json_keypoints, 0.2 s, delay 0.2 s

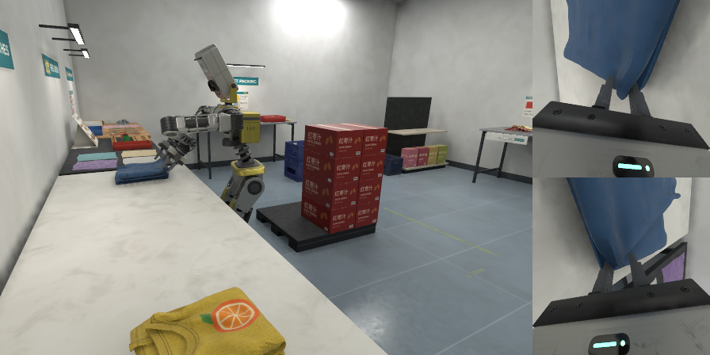R 444 -277 861, 63 26 -73, 72 14 68, 28. L 398 -26 861, 68 4 -73, -72 -14 -68, 28. Base. Camera 315 1744 1295, -26 -93 -27, -96 27 1
{"right": {"points": [367.6, -308.3, 948.2, 426.2, -280.3, 844.4, 461.2, -273.7, 877.3]}, "left": {"points": [315.9, -31.0, 948.2, 380.8, -29.8, 844.4, 415.2, -23.1, 877.2]}, "base": [0.0, 0.0, 0.000]}

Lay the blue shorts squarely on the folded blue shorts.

{"right": {"points": [338.8, -313.4, 962.3, 393.8, -286.0, 856.4, 429.9, -279.2, 888.0]}, "left": {"points": [287.1, -36.8, 963.2, 347.7, -36.7, 856.9, 383.5, -29.8, 888.1]}, "base": [-0.1, 0.0, 0.000]}
